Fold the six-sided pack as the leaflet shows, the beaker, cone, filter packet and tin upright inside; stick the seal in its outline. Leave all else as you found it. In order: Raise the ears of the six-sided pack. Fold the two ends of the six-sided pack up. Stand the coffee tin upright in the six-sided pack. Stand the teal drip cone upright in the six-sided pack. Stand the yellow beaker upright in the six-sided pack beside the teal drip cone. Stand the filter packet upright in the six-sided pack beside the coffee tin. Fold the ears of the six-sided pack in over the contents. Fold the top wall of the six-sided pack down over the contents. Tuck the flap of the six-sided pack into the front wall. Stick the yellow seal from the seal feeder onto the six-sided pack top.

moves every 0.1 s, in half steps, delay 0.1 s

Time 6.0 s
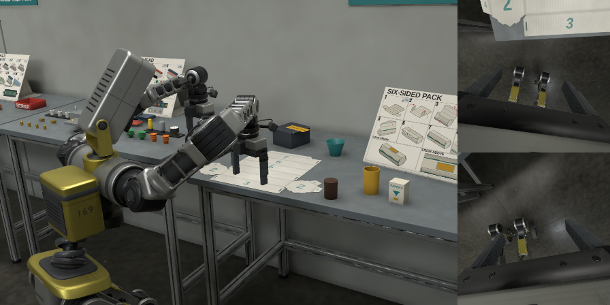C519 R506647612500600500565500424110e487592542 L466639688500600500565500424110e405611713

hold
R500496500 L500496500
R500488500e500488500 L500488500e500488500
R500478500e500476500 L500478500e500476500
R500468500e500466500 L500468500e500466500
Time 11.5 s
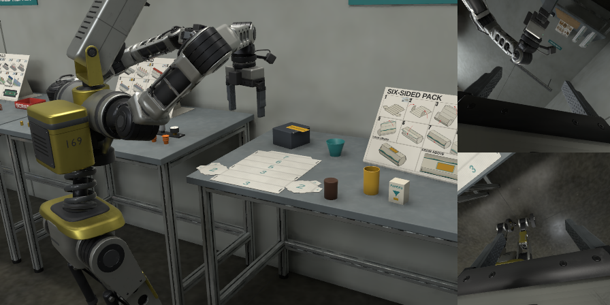C519 R506597612500600500565500424110e487542542 L488549655561492421574541553110e391575725

L540490604395466558500
L534514610395466558500
L529540613394466556500
L521566612396464556500
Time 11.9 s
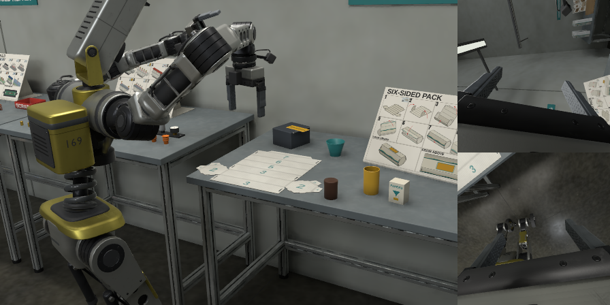C519 R506597612500600500565500424110e487541542 L496546676586475456533594511110e385579728

L510588608398464556500e475516507
L494606598402462553500e471514508
L479620585408458552500e474512505
L465628571414456552500e474516505
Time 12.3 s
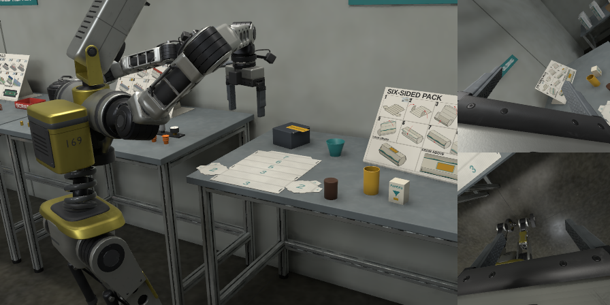C519 R506597612500600500565500424110e487541542 L498564699600495495501582443110e379584730

L451632557420456551500e478516503
L437630544426454548500e474512503
L425626532433454547500e478510503
L418618519442454548500e480508503
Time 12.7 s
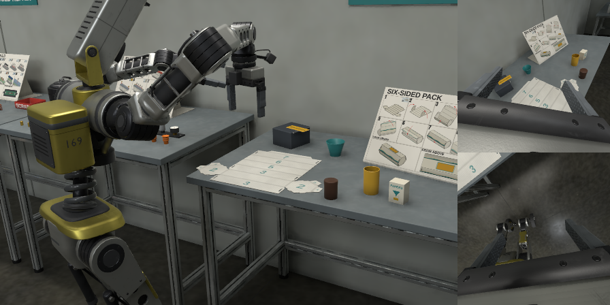C519 R506597612500600500565500424110e487541542 L488592712591537518504535406110e373588731

L412606509450456547500
L409594502457458544500
L409580496463460541500
L412568491469464538500
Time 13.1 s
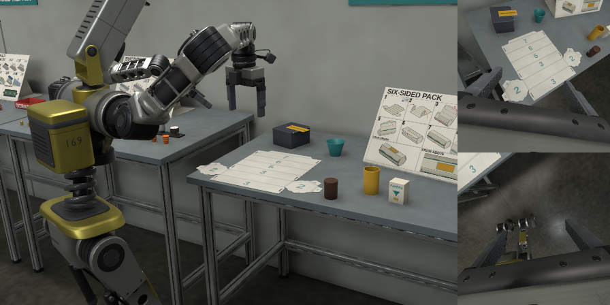C519 R506597612500600500565500424110e487541542 L469616715566572523530502405110e369590731

L418556490476468535500
L424544492482472533500
L432534491485476528500
L442526491489480524500
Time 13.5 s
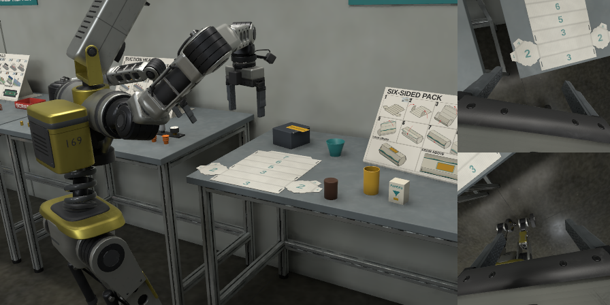C519 R506597612500600500565500424110e487541542 L451628713539590520553496416110e365591731

L455518492490484519500
L465512494494488515500
L477508497495492511500
L488504498499496506500
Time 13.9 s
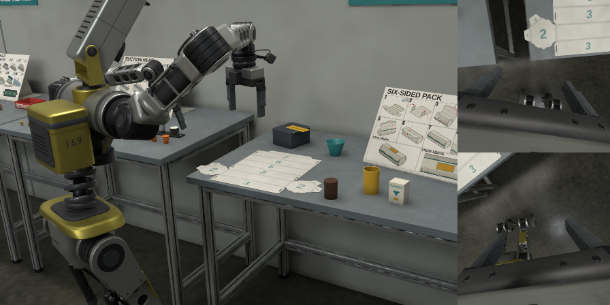C519 R506597612500600500565500424110e487541542 L441632711523596517564499423110e363591731

L496502499
hold
hold
hold
R498500502502502502500
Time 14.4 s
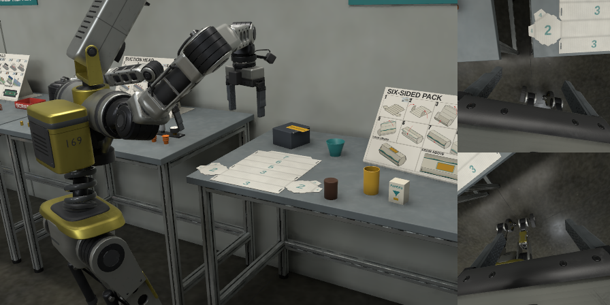C519 R506597612500600500565500424110e487541542 L439633711520597517566500424110e363591731

R497500504506508503500
R495500507511514507500
R491500509515522510500e496508484
R488498514520528516500e491508479
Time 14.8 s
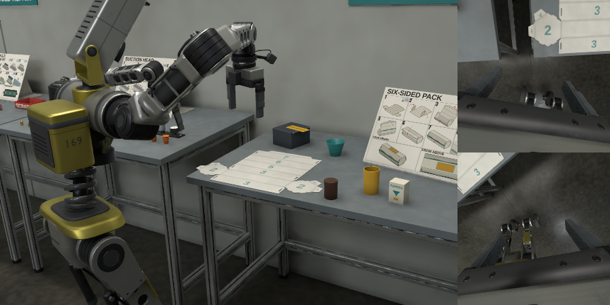C519 R506597613497600505561505421110e487542541 L439633711520597517565500424110e363591731

R484496518525534521500e493512475
R483492524527542525500e494518471
R484486530532548530500e494522467
R484480534535552538500e493528463
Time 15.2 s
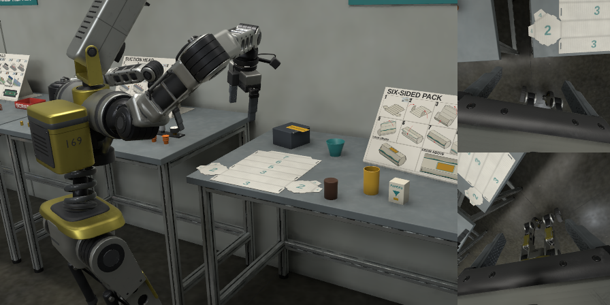C519 R503596617487596524537527411110e485545536 L439633711520597517565500424110e363591731

R485470538538556545500e495532460
R489460540539562555500e495536460
R495450541540564563500e495542460
R503440540542564573500e497548464
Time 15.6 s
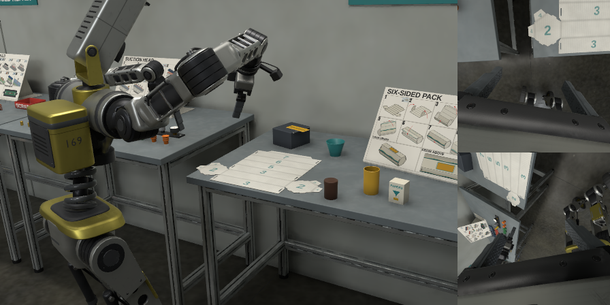C519 R500590625475578557485555418110e484551528 L439633711520597517565500424110e363591731

R513432537541564585500e500554466
R524426531541560596500e502558469
R536424526540556606500
R547426518539550616500
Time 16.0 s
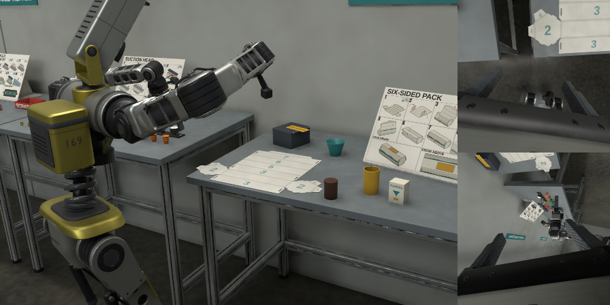C519 R502575633474538589420543458110e483562520 L439633711520597517565500424110e363591731

R558436513539544626500
R566450508537536632500
R569468507536526639500e518572502
R570488511535518643500e528574513
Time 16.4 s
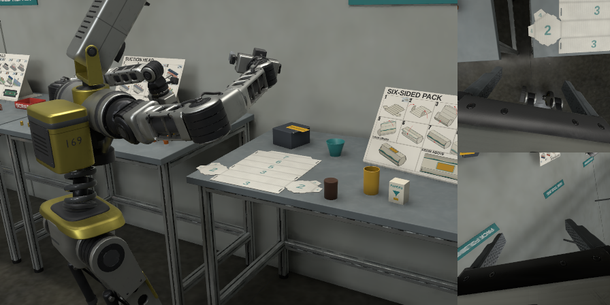C519 R514562636493493600407463491110e485575517 L439633711520597517565500424110e363591731

R567512520531510645500
R554536531527504646500
R538560543521500645500
R515576556512496642500
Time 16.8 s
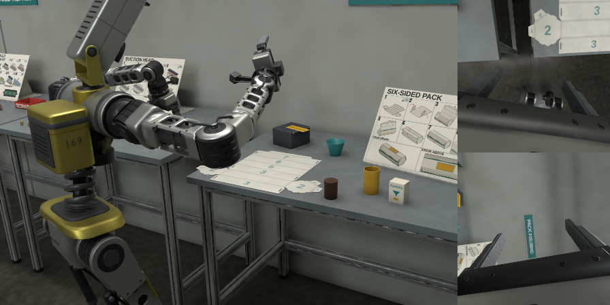C519 R528564640521477595487403480110e491591521 L439633711520597517566500424110e363591731

R489590568504494639500e537536554
R463602571495496634500e535528556
R446608565484500625500e534520556
R440612550474504610500e530510557
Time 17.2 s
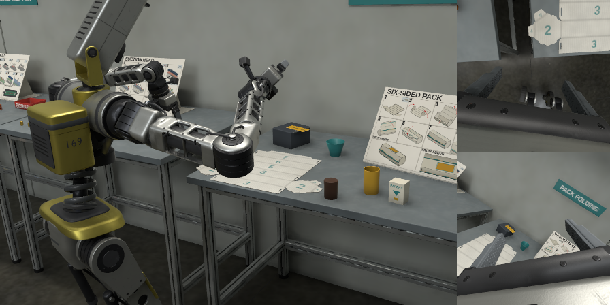C519 R526583654531502595577441477110e499599532 L439633711520597517566500424110e364591731

R443610530465510591500e525502553
R451602510459516574500e522496548
R459592495455522558500e522490542
R466584484456524546500e518490542
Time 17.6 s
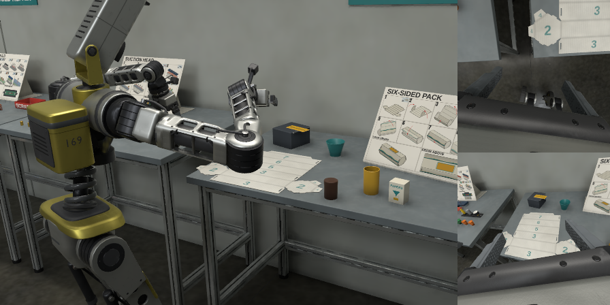C519 R514606661522543587597501476110e504600543 L439633711520597517565500424110e363591731

R468574474457524538500e515486536
R471564465456526532500e514486532
R475554461457526526500e513486535
R479544460460524519500e510484533
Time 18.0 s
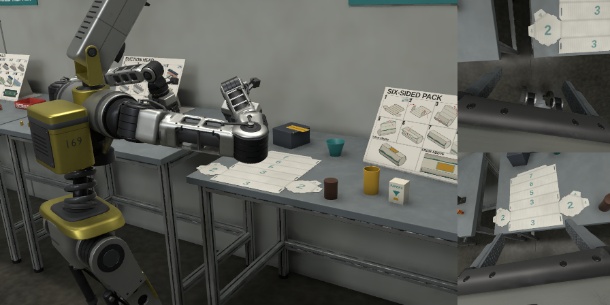C519 R507622656518574564587518455110e508598551 L439633711520597517566500424110e364591731

R482534458464524515500e509484525
R487526459467522510500e507486525
R489520463471520506500e507488521
R492514467474516503500e505486522
